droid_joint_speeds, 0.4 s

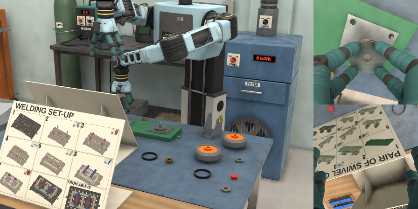R joints 101 -19 -62 24 -108 109 133, 549 55 1184, 0 0 -100, 0 100 0, 112, tips 19 -66 131, 19 66 131, -19 66 131, -19 -66 131. L joints 79 -3 -107 86 -100 74 43, 353 -98 886, 0 0 -100, 64 -77 0, 18, tips 20 18 131, 19 -16 132, -19 -18 131, -19 21 131. Torso joints 769. Base. Camera 1463 1202 1495, -68 -66 -33, -70 71 1

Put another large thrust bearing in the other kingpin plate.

[0.00, 0.00, 0.00, 0.00, 0.00, 0.00, 0.00, 0.00, 0.000, 0.000, 0.000, 0.000, 0.000, 0.000, 0.000, 0.000, 0.000, 0.000, 0.000, 0.000, -0.03, 0.00, -0.02, -0.02, -0.02, -0.02, -0.01, 0.97, 0.000, 0.000, 0.000, 0.000, 0.000, 0.000, 0.000, 0.000, 0.000, 0.000, 0.000, 0.000, 0.000, 0.000, 0.000, 0.000]
